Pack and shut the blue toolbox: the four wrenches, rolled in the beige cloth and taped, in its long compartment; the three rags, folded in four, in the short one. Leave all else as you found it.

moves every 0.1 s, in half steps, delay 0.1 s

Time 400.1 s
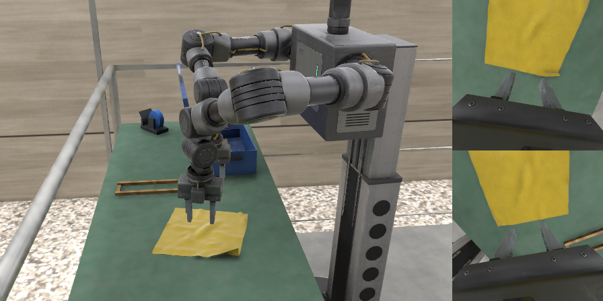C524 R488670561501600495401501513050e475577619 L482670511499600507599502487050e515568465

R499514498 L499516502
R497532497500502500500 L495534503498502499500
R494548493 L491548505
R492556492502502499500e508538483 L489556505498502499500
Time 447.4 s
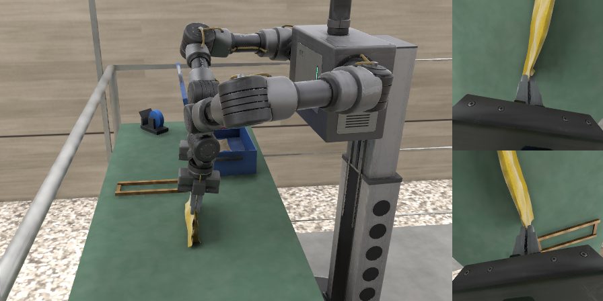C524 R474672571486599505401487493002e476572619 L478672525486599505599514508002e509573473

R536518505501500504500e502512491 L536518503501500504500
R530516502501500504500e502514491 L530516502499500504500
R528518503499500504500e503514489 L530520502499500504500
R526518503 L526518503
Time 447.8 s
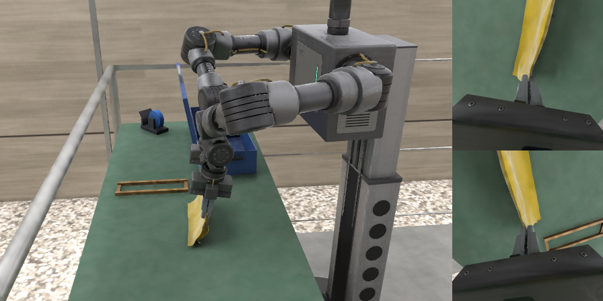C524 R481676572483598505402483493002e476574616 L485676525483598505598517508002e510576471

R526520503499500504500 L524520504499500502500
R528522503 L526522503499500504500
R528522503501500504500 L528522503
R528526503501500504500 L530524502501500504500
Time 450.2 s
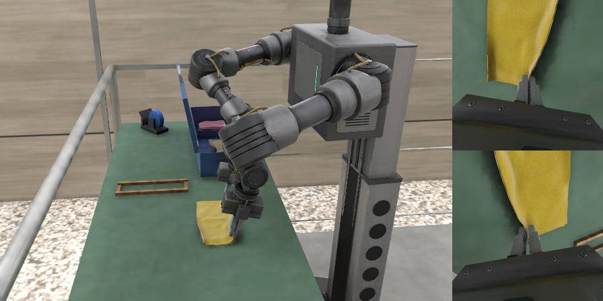C524 R500693574476597504403476493015e482590605 L504693527475597504597524507002e511594471

R509500502500500500496 L508500500500500500506
R510500499e507496488 L509502502
R510500499500500500506 L509502502500500500506
R511500501 L511500501
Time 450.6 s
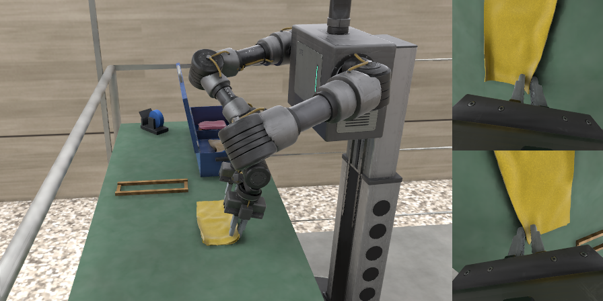C524 R502693574476597504403476492015e483590604 L506693528475597504597524507015e510595471

R511500503 L513500501
R513502503 L513500503
R513502503500500500503 L513500503500500500503
R511500501 L511500501
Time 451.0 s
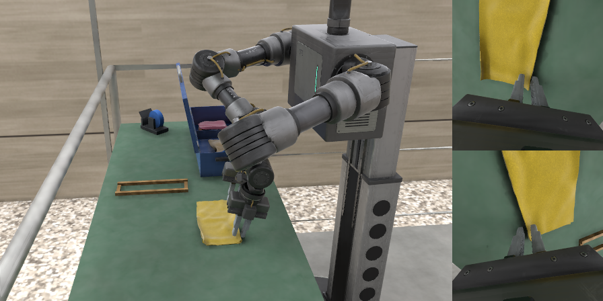C524 R505693574476597504403476493018e484590603 L508693528475597504597524507018e510596472

R509498502 L509500502
R508494500 L506494500499500498500
R506486500500500500504 L506486500499500498504
R504478501499500498500 L504478501499500498500
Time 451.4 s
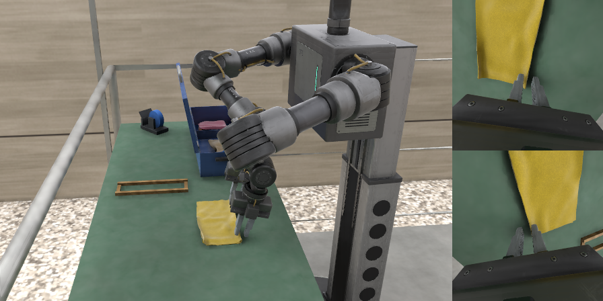C524 R506692574476597504403476493022e484590602 L510692528476597504597524507022e510596472

R504472501499500496500 L505472503501500498500
R504470501501500496500 L504468501501500496500
R502470501501500496505 L504468499501500496503
R500472500501498498500 L501472498501500496500e496462499
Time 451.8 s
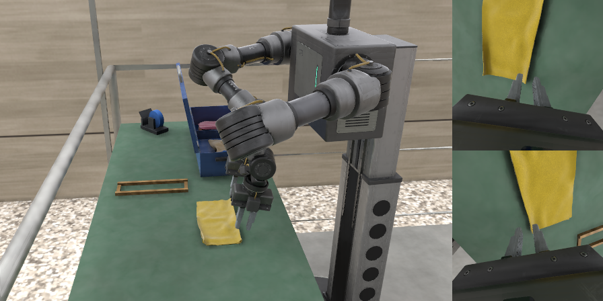C524 R507686574478598504403479492027e483586603 L511686528478597505597522508025e509590473

R498474499503494497503 L498474494501500496500e502466493
R497478495503488495500 L497474488505500495500
R492478492502482493504 L497474480507500494503
R491476488502476493500 L494474470506502492500
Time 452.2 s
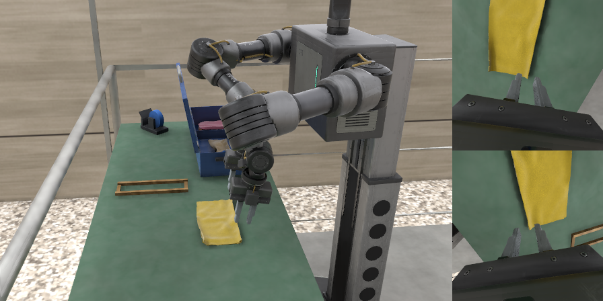C524 R507681574481598504403482486034e482581604 L511680526482598507598518508028e510583470

R488476487502470493504 L491474467506502492500
R486478485502466493500 L490476463506500492500
R484482486504466493503 L492476461506500492500
R483484484504464493500 L489476459507500494500
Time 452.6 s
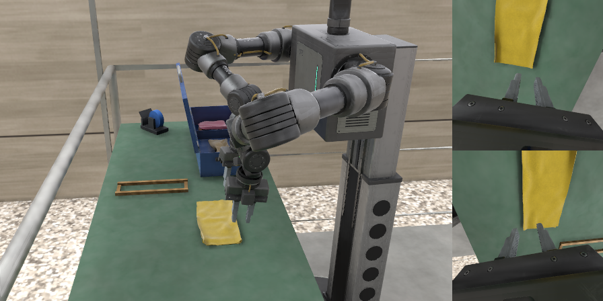C524 R504676571485599502408487464041e480576608 L509675519487599511599512508028e520578458

R485486483502462491504e493478514 L489476459507500494505
R485488483500464494500 L492480463505502497500
R485492483500466494503 L491480465503502497500
R486496485501468496500 L492484469501500498497
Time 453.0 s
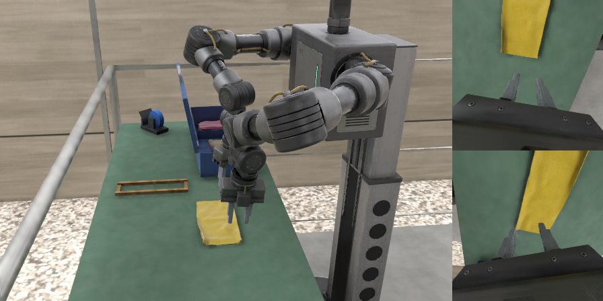C524 R500673567490600501421493440048e479572610 L507670510491598516599508508033e531574449

R486498485501468496503 L492484471502498499500
R487500483501466496500 L492484471
R489500480501466496504 L492484469502500499500
R489500480501464498500 L492484469
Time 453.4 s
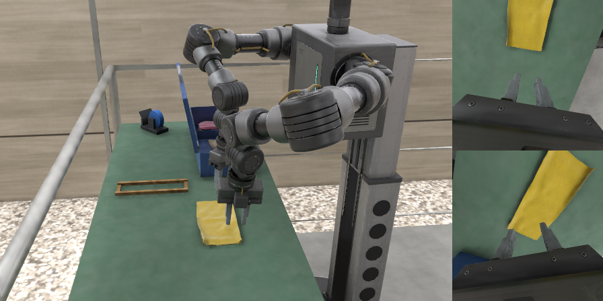C524 R497673563494600500438496422055e479571610 L505666504492598517599507508030e538572444

R487500481501464498503 L492484471
R488500478501464496500 L492486471501500502500
R488500478499462496503 L493486473
R488500478499464498500 L493486473502500499500e522488490
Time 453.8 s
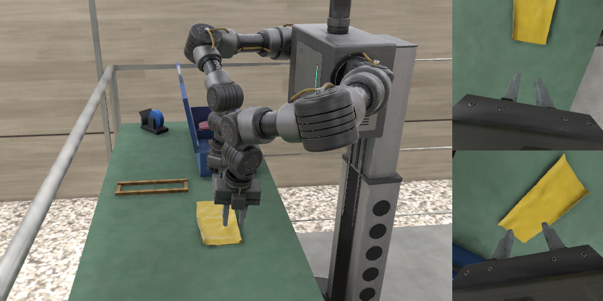C524 R495673559497600500461498408061e480571608 L503663497491598518599508508030e544571441

R489498480499466498500e510488485 L493488475e520488490
R489498482501468498500 L494488477e518494491
R489498482501470498504 L496490478500500500500e515496494
R492500484499474498500 L495492481e514496492
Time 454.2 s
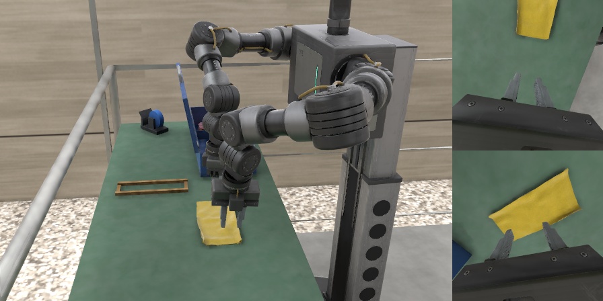C524 R492673555499600500486499401065e482569605 L502661492491598519599507508030e548569439

R492500486499476498500e502506493 L495492483e511496495
R493500489500482500500e501510496 L496494486500500500500
R496500493500486500500e503504495 L497496490
hold
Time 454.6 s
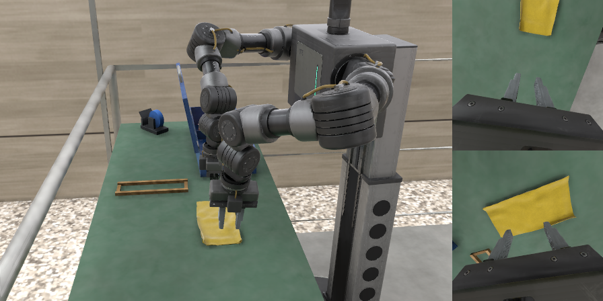C524 R491673552500600499502499400065e483570604 L501659488491598520599507508030e551569438

R500500500500498500504 L499498498
hold
hold
hold
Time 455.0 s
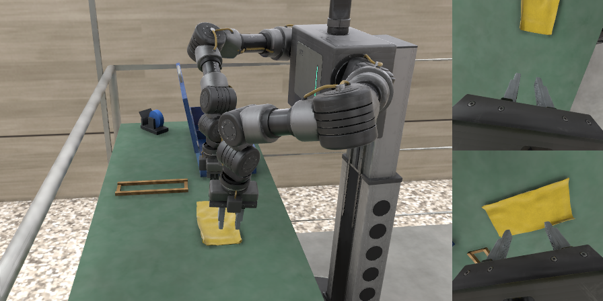C524 R491673552500600500505500400069e484569603 L501659488491598519599507508030e551569438

R500500500500500500497
hold
hold
hold
R502514499e496522501
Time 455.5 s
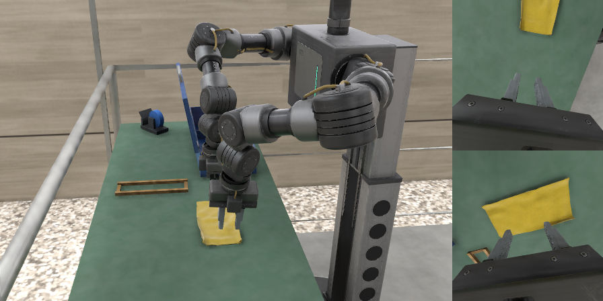C524 R490673551500600500505500400066e484570603 L501659488491598519599507508030e551569438

R504530499500498500500e494542502
R505544497500496500500e497546497
R507554496500494500500e502552491
R507556496e503562495
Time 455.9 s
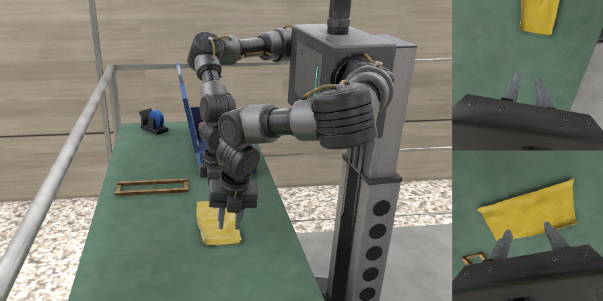C524 R491680551500600500507500400066e483576603 L501659488491598519599507508030e551569438

R505552497500496500500e504556493
R504544499e505546495
R504534499e502546501
R502526499e502540506
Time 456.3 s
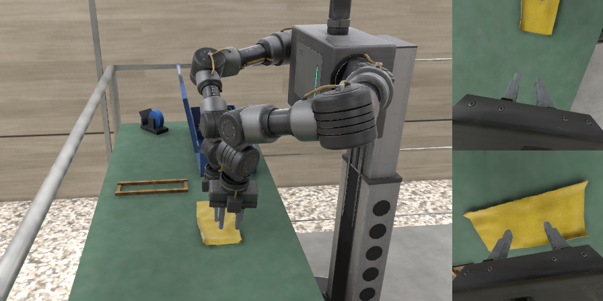C524 R492691550501600500509500400066e484588602 L501659488491598519599507508030e551569438

R500522500e502530501
R500518500e502522501
R501514502e501522504
R501510502
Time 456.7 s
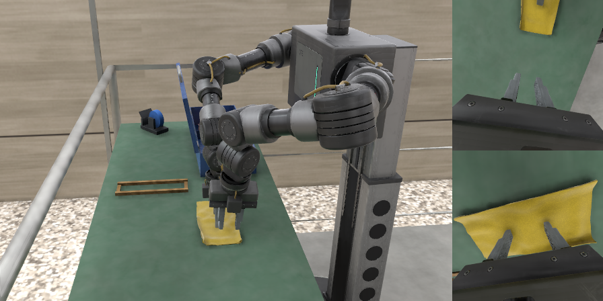C524 R493695550501600500509500400066e485595602 L501659488491598519599507508030e551569438

R500506500
hold
hold
hold
R500504500500498500494
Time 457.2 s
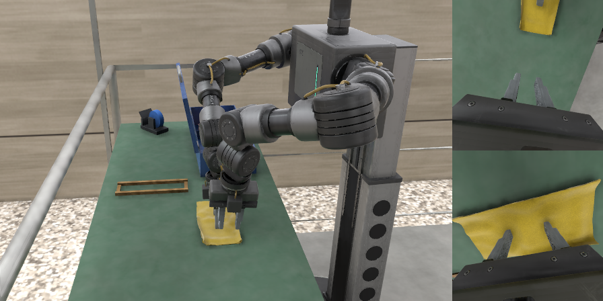C524 R493696550500600500509500400066e485597603 L501659488491598519599507508030e551569438

hold
hold
hold
hold
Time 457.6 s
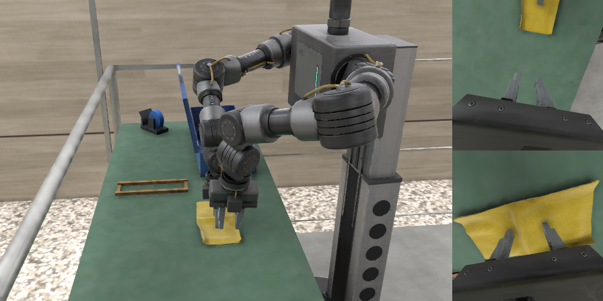C524 R492696550500600500510500400060e485597603 L501659488491598519599507508030e551569438

hold
R500504500500500500490
hold
R502504499500500500497
hold
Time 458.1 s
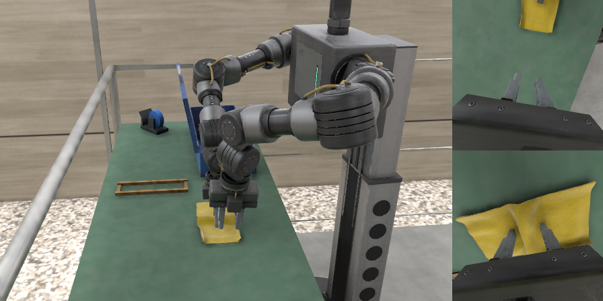C524 R492696550500600500510500400047e485597602 L501659488491598519599507508030e551569438

R501504502500500500490
hold
R500504500499500498497
hold
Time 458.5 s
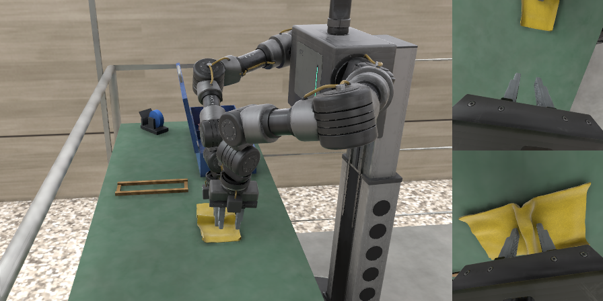C524 R493696550500600500510500400034e485597603 L501659488491598519599507508030e551569438

R500504500500500500490
hold
R500504500500500500497
hold
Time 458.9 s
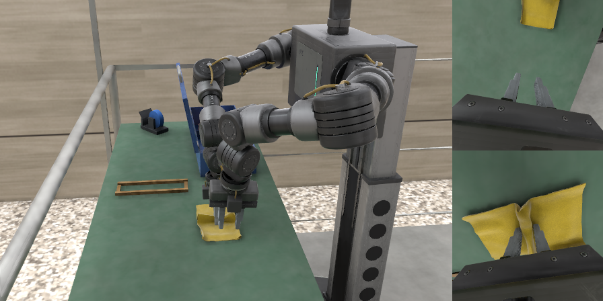C524 R492696550500600500510500400022e485597602 L501659488491598519599507508030e551569438

R501504502500500500490
hold
hold
hold
R500504500500500500493
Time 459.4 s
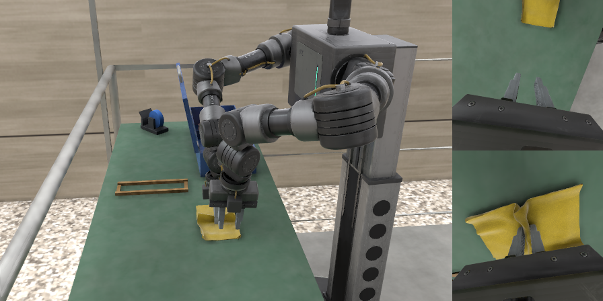C524 R492696550500600500510500400013e485597603 L501659488491598519599507508030e551569438

hold
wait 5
R501502502
hold
R501500502
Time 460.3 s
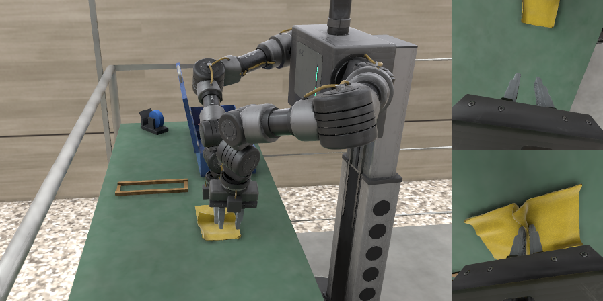C524 R492696550500600500510500400009e485597603 L501659488491598519599507508030e551569438

hold
R500498500
R500494500
R502492499
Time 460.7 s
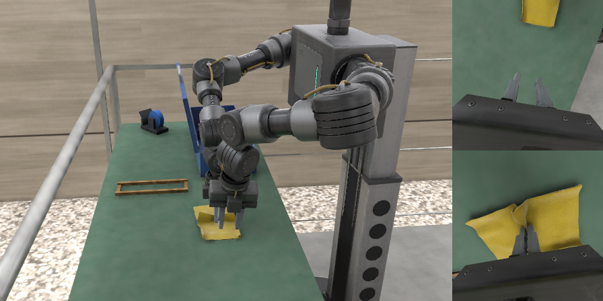C524 R492696550500600500510500400004e485597603 L501659488491598519599507508030e551569438

R500490500
R500488500
R501482502
R501478502
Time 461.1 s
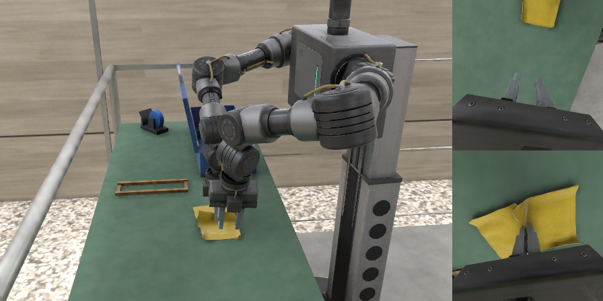C524 R493693550500600500510500400004e484595603 L501659488491598519599507508030e551569438

R500478500
R500480500
R500488500
R500496500
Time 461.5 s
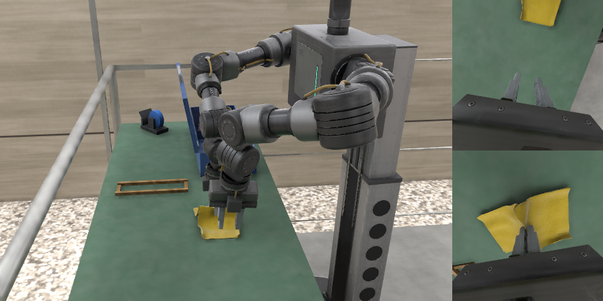C524 R493689550500600500510500400004e483592603 L501659488491598519599507508030e551569438

hold
hold
R501486502
R503474503
R503462503500502500500
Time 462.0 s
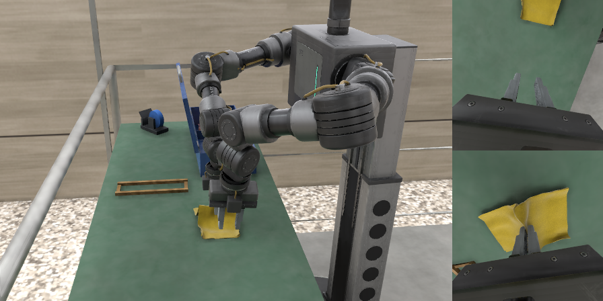C524 R493688550500600500510500400004e483591604 L501659488491598519599507508030e551569438

R503454503
R503448505
R506446507
R504444507499502498500e494448510
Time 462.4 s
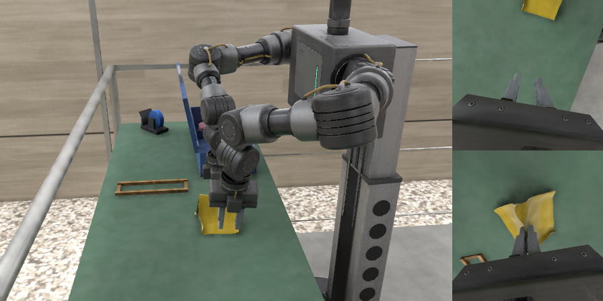C524 R493678551500600500509500400004e482585605 L501659488491598519599507508030e551569438

R502444508e498436507
R502446508500502500500
R503452510500504500500
R500456516502508499500e496460516
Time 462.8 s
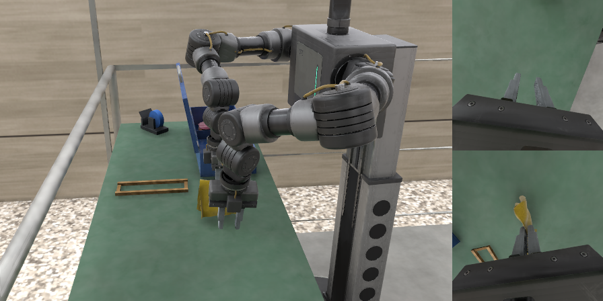C524 R494666552500600499508499400004e481573607 L501659488491598519599507508030e551569438

R497460526502512499500e495450522
R496460540500520500500e491452536
R495460551500528500500e484462550
R493460558499532498500e486456556
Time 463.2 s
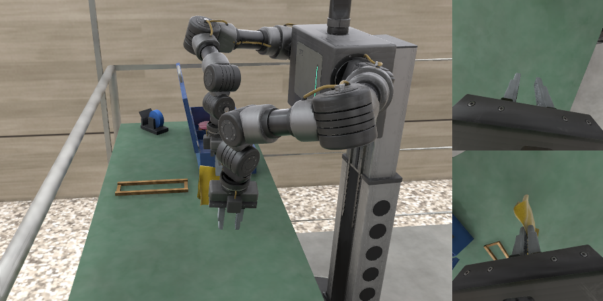C524 R494657558500600500498500400004e479564612 L501659488491598520599507508030e551569438

R492464562499534498500e488458557
R493468560502534499500e488466557
R496472555502532499500
R495476545500526500500
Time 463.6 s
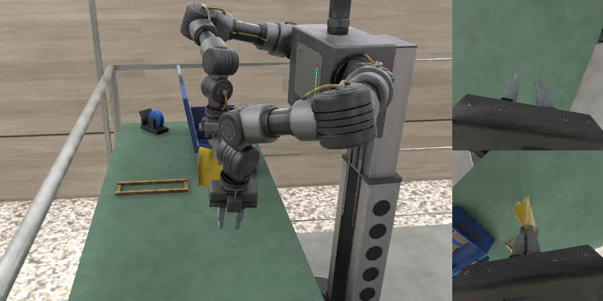C524 R492649571500600499473499404004e477556625 L501659488491598519599507508030e551569438

R496482532500518500500
R499490519502510499500
hold
hold
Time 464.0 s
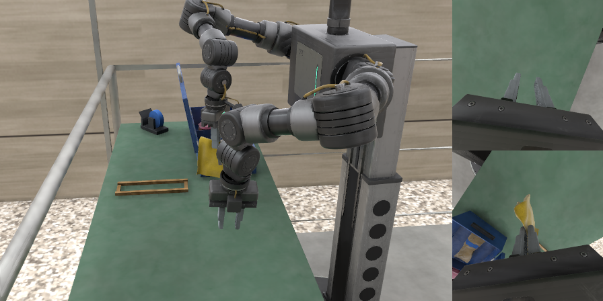C524 R491645578500600500459500409004e475553632 L501659488491598519599507508030e551569438

hold
hold
hold
hold
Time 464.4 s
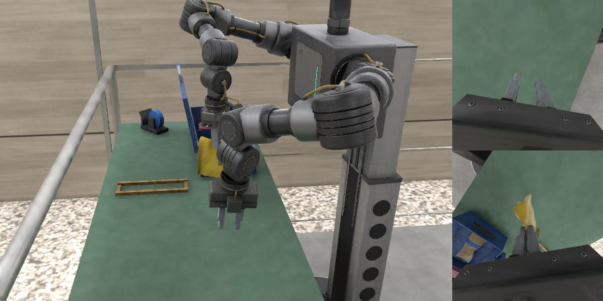C524 R491645578500600500459500409004e475553632 L501659488491598519599507508030e551569438

R500500500
hold
hold
hold
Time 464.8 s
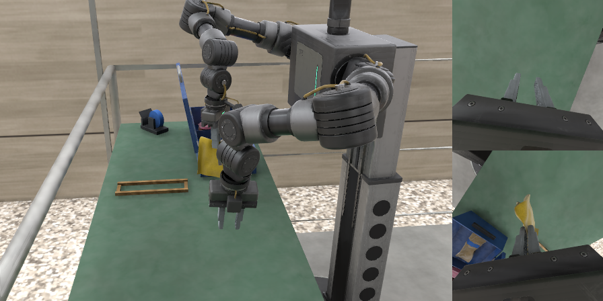C524 R491645578500600500459500409004e475553632 L501659488491598519599507508030e551569438

hold
hold
hold
hold
